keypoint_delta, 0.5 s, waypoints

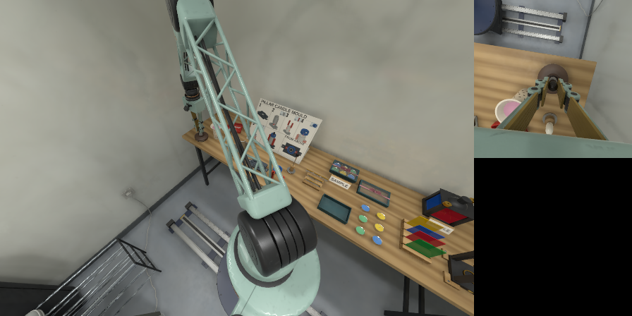R -272 722 918, 0 100 -1, -80 0 60, 24. Camera 1586, 0 75 66, 100 0 0

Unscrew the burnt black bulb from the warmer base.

R500499501503500536498500468
